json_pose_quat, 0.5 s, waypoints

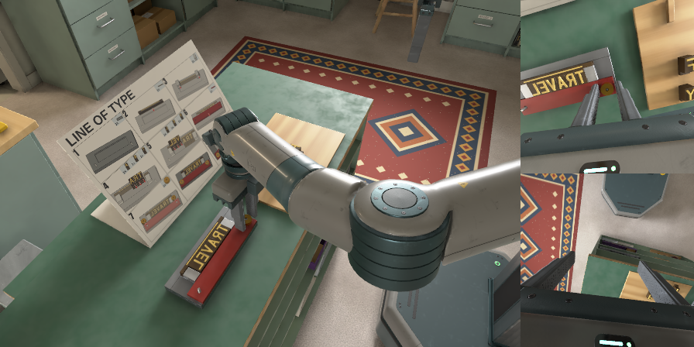R 425 -174 1095, 0 0 -100, 0 100 0, 128. L 684 337 894, 0 0 -100, -24 -97 0, 33. Camera 450 789 1604, 27 -62 -74, -93 -37 -3
{"right": {"position": [0.425, -0.174, 1.095], "rotation": [0.001, 0.000, -1.000, 0.001], "gripper": 0.128}, "left": {"position": [0.684, 0.337, 0.894], "rotation": [0.000, -0.993, 0.119, 0.001], "gripper": 0.033}}

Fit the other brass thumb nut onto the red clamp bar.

{"right": {"rotation": [0.000, 0.000, -1.000, 0.001]}, "left": {"position": [0.670, 0.308, 0.915], "rotation": [0.000, -1.000, -0.031, 0.001]}}
